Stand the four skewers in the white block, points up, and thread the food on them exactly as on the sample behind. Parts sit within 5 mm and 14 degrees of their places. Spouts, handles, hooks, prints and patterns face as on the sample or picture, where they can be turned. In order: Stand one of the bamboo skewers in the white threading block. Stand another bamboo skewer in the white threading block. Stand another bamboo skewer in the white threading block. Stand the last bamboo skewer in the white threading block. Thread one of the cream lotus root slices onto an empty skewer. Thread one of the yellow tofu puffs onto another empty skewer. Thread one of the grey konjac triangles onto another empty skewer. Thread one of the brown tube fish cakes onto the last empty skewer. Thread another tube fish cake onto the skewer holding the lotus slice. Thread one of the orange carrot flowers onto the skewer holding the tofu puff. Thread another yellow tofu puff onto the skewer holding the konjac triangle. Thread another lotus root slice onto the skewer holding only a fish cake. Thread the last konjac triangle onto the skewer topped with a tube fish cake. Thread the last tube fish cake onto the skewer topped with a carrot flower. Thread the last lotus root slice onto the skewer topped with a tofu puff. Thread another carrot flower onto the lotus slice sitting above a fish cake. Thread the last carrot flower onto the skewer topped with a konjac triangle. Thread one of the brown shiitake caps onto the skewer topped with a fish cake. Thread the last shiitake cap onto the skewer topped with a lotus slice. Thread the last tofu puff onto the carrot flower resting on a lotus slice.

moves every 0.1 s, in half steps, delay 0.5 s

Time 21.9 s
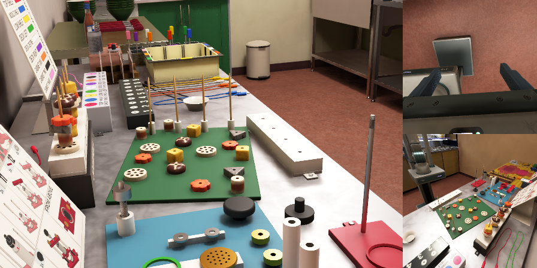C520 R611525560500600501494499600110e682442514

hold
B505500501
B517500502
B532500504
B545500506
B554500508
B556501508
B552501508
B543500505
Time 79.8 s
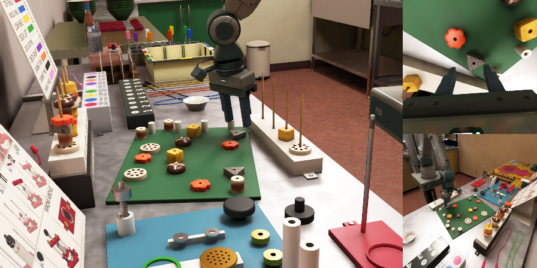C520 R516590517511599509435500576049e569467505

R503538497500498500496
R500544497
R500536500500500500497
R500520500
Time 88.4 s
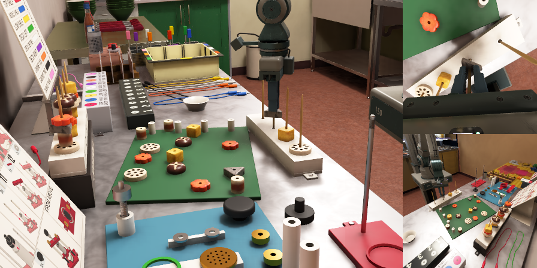C520 R538582514500600500531500595013e589452501

R510494498490498471500
R506500499488498467500
R503506500490500465500
R500510500491500467500
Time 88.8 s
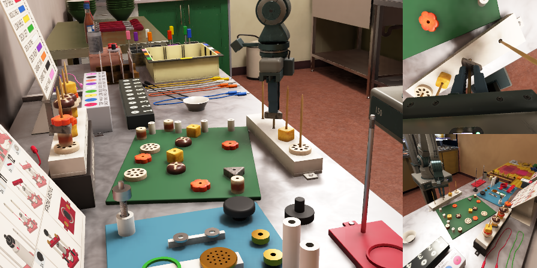C520 R539582514504600499531500595013e588453502

R500512500490500471500
R500522500494500482500
R500528500498500493500
R501524498
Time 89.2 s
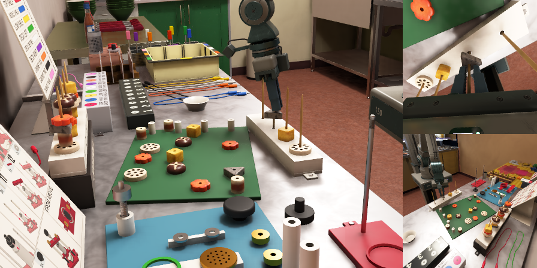C520 R541581513525596491531500595013e579458503

R501520498
R500516500
R500514500
R500514500
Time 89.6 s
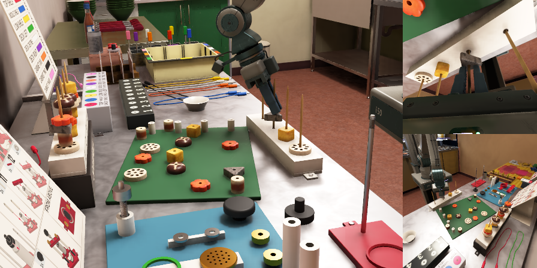C520 R540584514542590487531500595013e571465504

R501514498
hold
R501508498
hold
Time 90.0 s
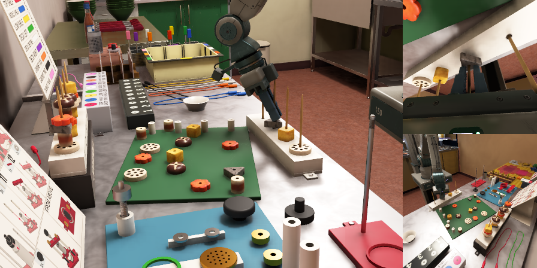C520 R541587513542590486531500595013e569466504

hold
R500496500
R493486502500500500524
R475486508
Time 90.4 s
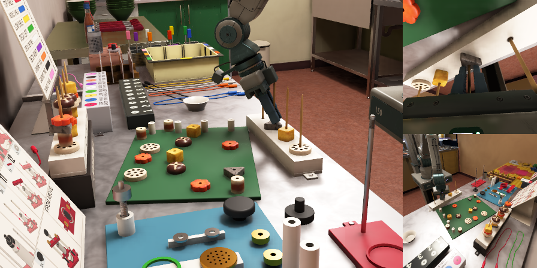C520 R540588513542590486531500595013e568467504

R454492514
R437490520502498504500
R424482526502494510500
R417484528503490515500
R413492530505486519500
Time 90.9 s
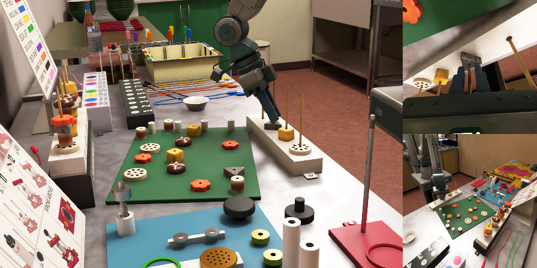C520 R537586515542590486531500595037e568467505

R409500531505484522500
R406504532505484525500
R406508532504484527500
R406510532504482527500
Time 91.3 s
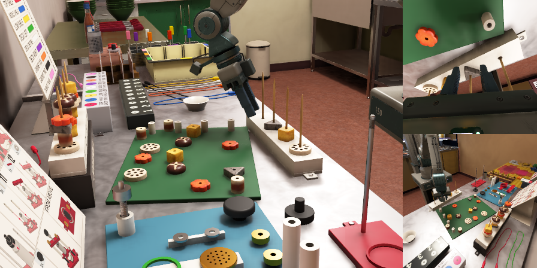C520 R520583520535593490525500597037e564471506

R406512532502482525500
R406514532501484524500
R412516531502488520500
R420518528502492517500
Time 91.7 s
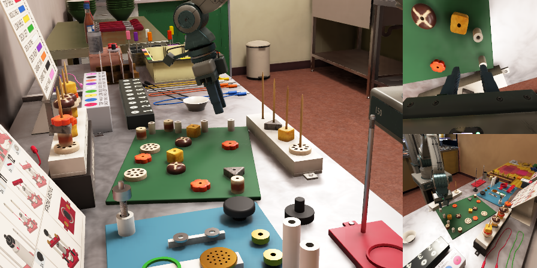C520 R500584527519598497513500599037e560476508

R441520518500494510500
R463516514
R482508506
R494502501500500503500
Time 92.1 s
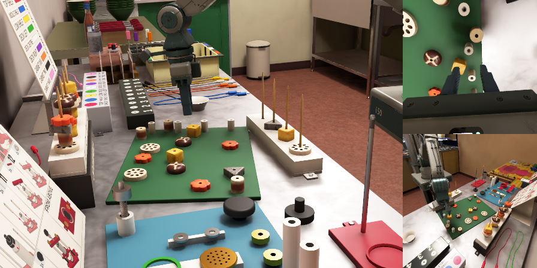C520 R483587534505600500503500600037e554484513

hold
hold
R500514500500500500497
R502528501
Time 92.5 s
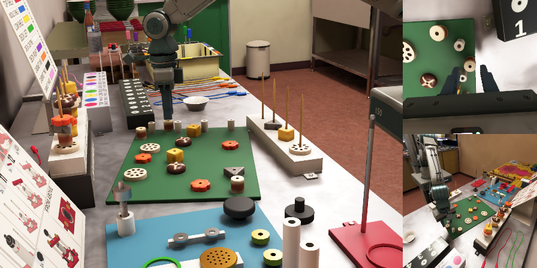C520 R473590537501600500500500600037e549492516

R502534501500500500497
R500528500
R500516500
hold
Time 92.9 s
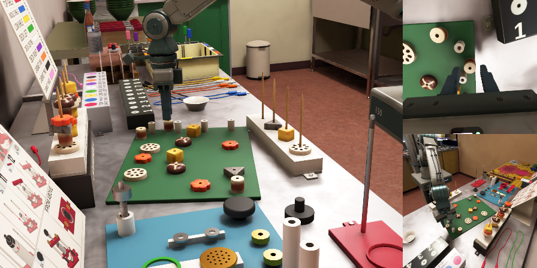C520 R473592537500600500500500600034e549492516

hold
R500500500500500500497
R500500500500500500496
hold
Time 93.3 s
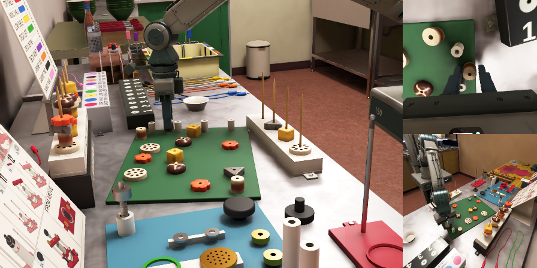C520 R473597537500600500500500600031e548495516

R500500500500500500497
hold
hold
hold
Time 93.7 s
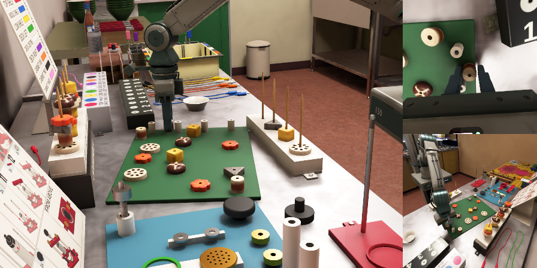C520 R474597537500600500500500600027e548495516

hold
R501482498
R503464500
R511442499
R525430498500498500500e529446487
R552428496500494500500
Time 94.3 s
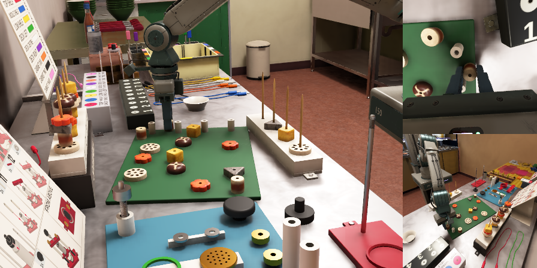C520 R474597537500600500500500600024e548495516

R575434494500490500500
R588440494500490500500
R592444493500488497500
R593446491500488497500
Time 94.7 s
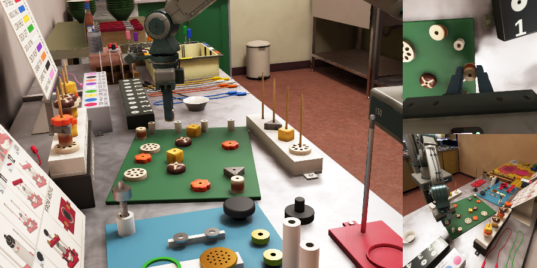C520 R477584536500600500499500600024e552487515

R594446492501488498500
R593446494500488500500
R593448494498488499500
R590452494500490497500
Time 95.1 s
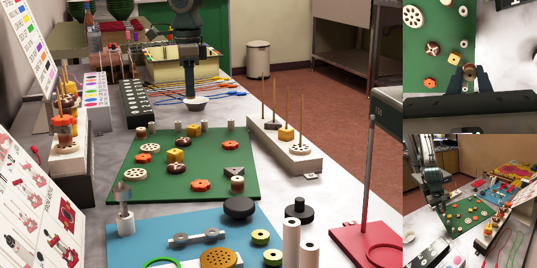C520 R496571535500600500490500600024e567469513

R585460495501492498500
R566474495
R544488497
R521496499
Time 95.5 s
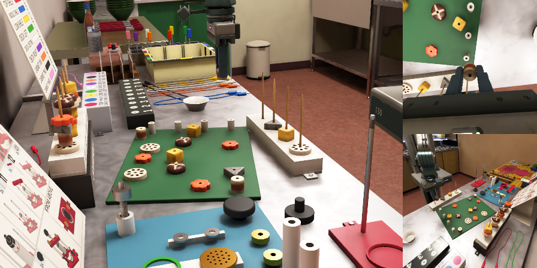C520 R517560533500600500482500598024e585454512

hold
hold
hold
R513506503
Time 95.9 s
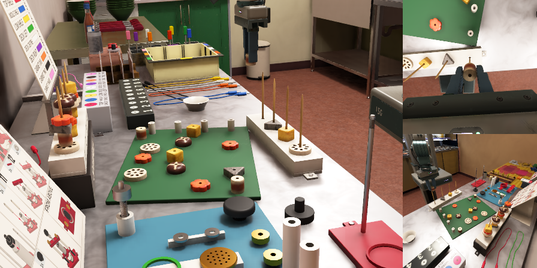C520 R529555532499600500479500598024e600447511

R525512505
R523516503
R514520501
R507522501
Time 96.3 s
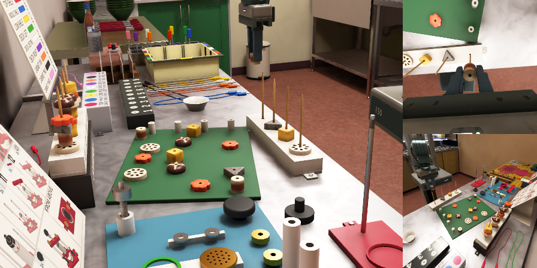C520 R530555532500600500479500598024e600447511

R502520501
R500518500
R500516500500500500508
R500510500
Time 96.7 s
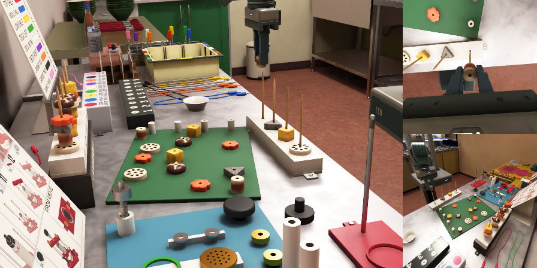C520 R534558533500600500479500598024e602447511

hold
hold
R500498500
R504484501
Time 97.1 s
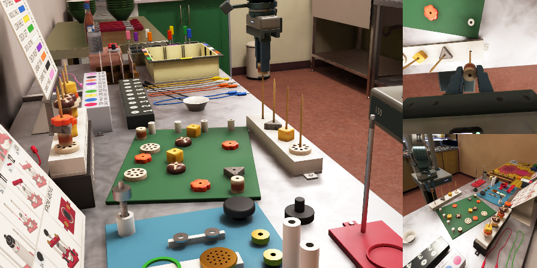C520 R534562533500600500479500598024e599448511

R506468502
R509462502
R506464502
R503478503
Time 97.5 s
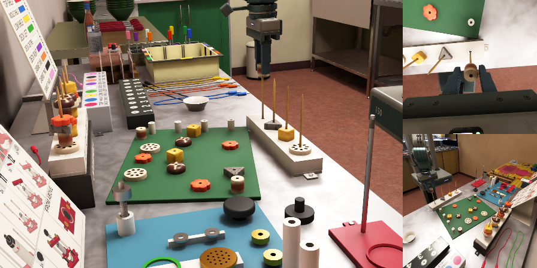C520 R534562533500600500479500598032e599448511

hold
hold
hold
R500500500500500500481
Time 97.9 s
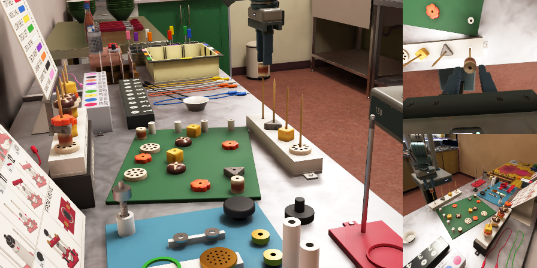C520 R536555533500600500479500598032e604446511

hold
hold
hold
R500504500
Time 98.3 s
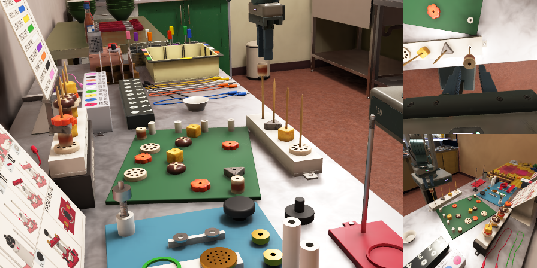C520 R536554533500600500479500598032e605446511

R500512500
R501520498
R500522500
R500524500
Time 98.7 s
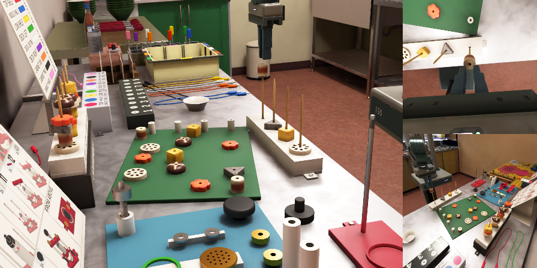C520 R536554533500600500479500598013e605446511

R500528500
R500532500
R500534500
R500534500
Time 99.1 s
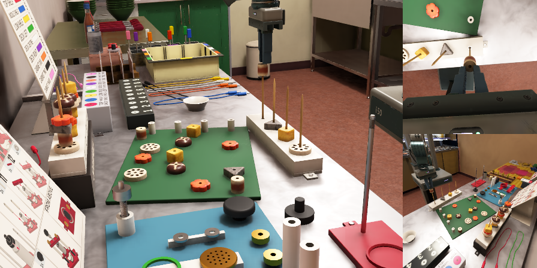C520 R536558533500600500479500598013e603446511

R500534500500500497500
R500532500502500491500
R500532500504500483500
R500530500505500475500
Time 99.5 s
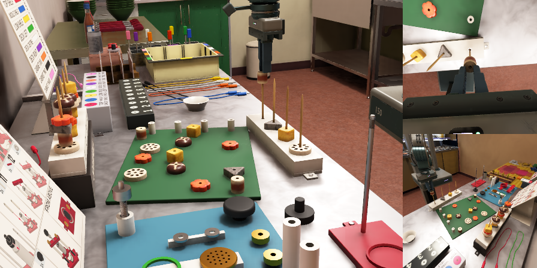C520 R536564533500600500479500598013e599448512

R500530500506500471500
R500530500507500469500
R500532500507500469500
R502532501506500471500
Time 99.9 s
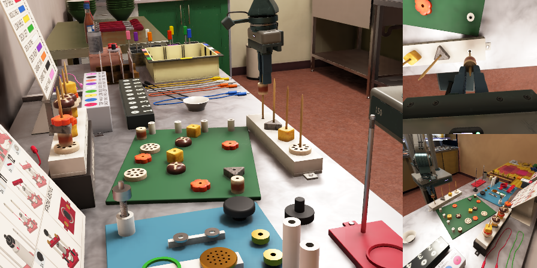C520 R536572533509600502479500598013e592451512

R500530500506500474500
R500528500507500479500
R500524500505500488500
R500518500501500496500
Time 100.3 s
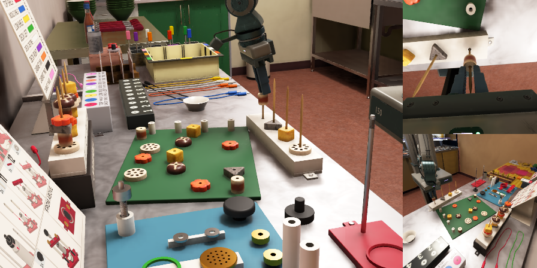C520 R536578533531595506479500598013e578459510

R500512500
R500512500
R500512500
R500510500
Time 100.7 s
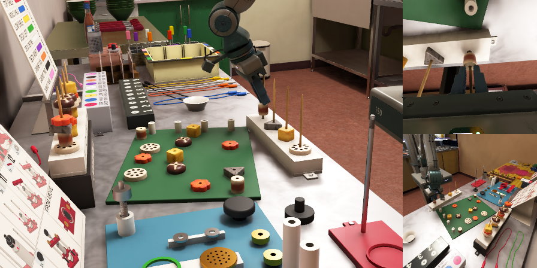C520 R536583533542590509479500598013e569467508

hold
hold
hold
R499494502
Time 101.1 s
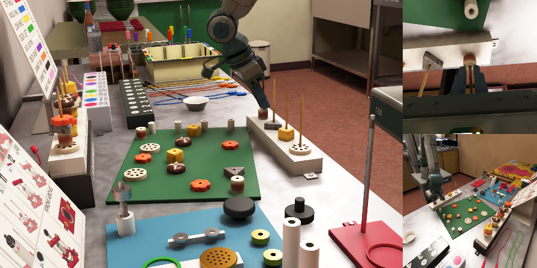C520 R536586533543590509479500598013e567468508

R494484501500500500524
R478484495
R459490487
R449498471499500502500
R454502452499500504500e486514476
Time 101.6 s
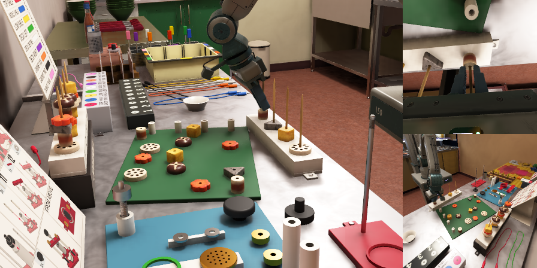C520 R536585533543590509479500598013e567468508

R466504428498500509500e498504465
R474506409497500513500
R481508401497500516500
R483508401496500517500
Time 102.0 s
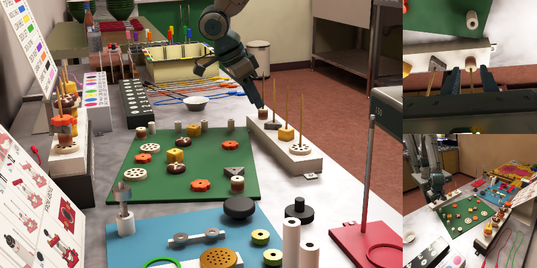C520 R528583530543590509479500598037e565470507

R485508399496500517500
R485506399495500519500
R485508399495500519500
R485508402495500519500
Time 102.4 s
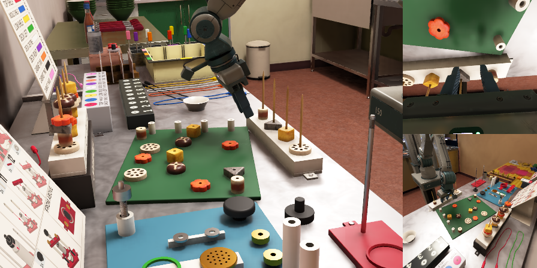C520 R522585512535594507479500598037e566470499

R485508402496500517500
R485508399496500517500
R485508399496500517500
R485508402496500517500
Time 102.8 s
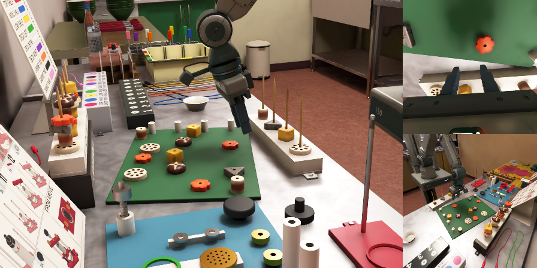C520 R518587487520598504479500598037e569468491

R484508406497500513500
R486508413497500510500
R489506434
R494504456
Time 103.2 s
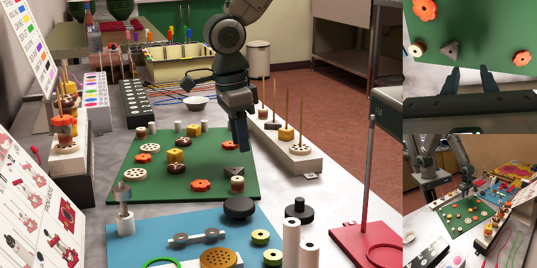C520 R514588465507600501479500598037e572468482

R497500479
hold
R500500503
hold
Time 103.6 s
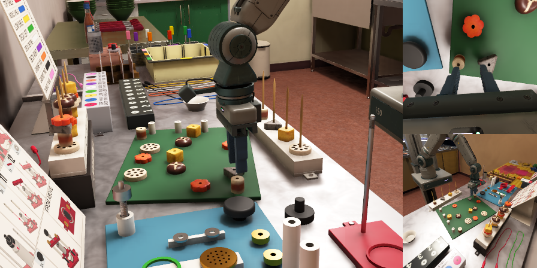C520 R512590449501600500479500598037e572472473

hold
hold
R500514500502500501497
R500528500
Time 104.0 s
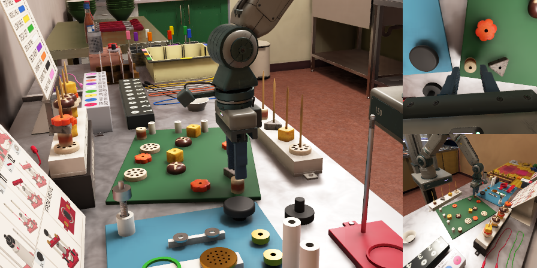C520 R511590447501600500479500598037e572473472

R500532500500500500497
R500526500
R500516500
R500506500
hold
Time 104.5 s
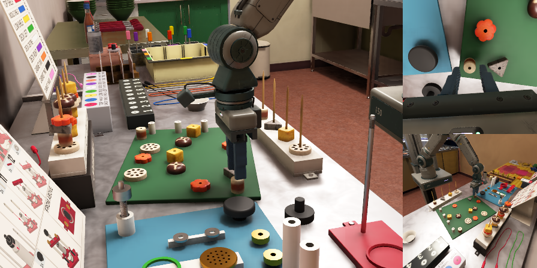C520 R511592447500600500479500598034e571474471

R500498500500500500497
R500500500
R500500500500500500497
hold
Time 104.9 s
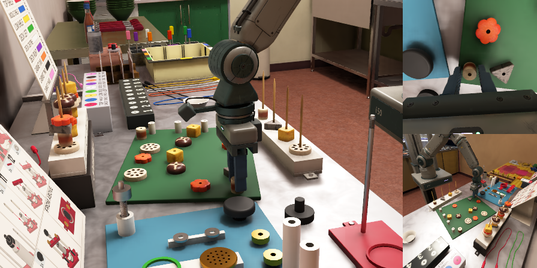C520 R511597447500600500479500598031e570476470

R500500500500500500497
hold
hold
hold
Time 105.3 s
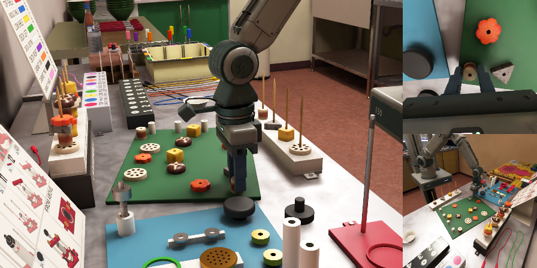C520 R511597447500600500479500598025e570476470

R500484500
R502464501
R506440508
R517426517
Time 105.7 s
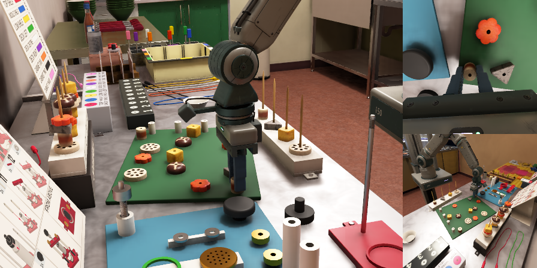C520 R511597447500600500479500598023e570476470

R533422532
R550424546
R556428554500500500500
R559432557
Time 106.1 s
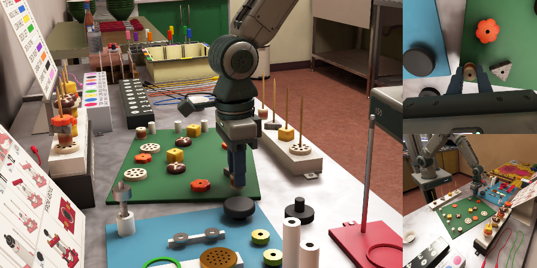C520 R512592447500600500479500598023e573472472

R559434557
R561436555
R559442554
R558450553
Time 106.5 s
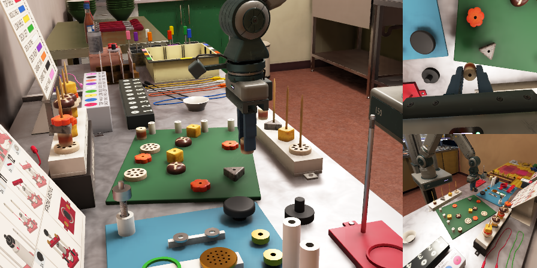C520 R520575455500600500479500598023e586459481

R545468543
R530484530
R514496514
hold
